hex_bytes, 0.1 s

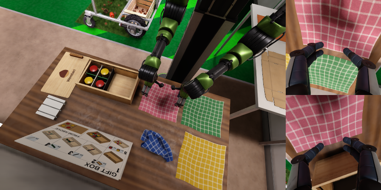R 85 748 376, -4 99 -15, -49 -15 -86, 49, tips 0 -34 145, 12 33 147, -12 33 146. L 282 752 314, -6 99 -13, 27 14 95, 50, tips 0 34 145, 12 -33 146, -12 -33 146. Base. Camera 813, 6 91 41, 100 -7 0

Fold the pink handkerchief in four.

8097F58598557F27BB9BA8008008008008008008008008007F68028577C87FF83A98C800800800800800800800800800800800800
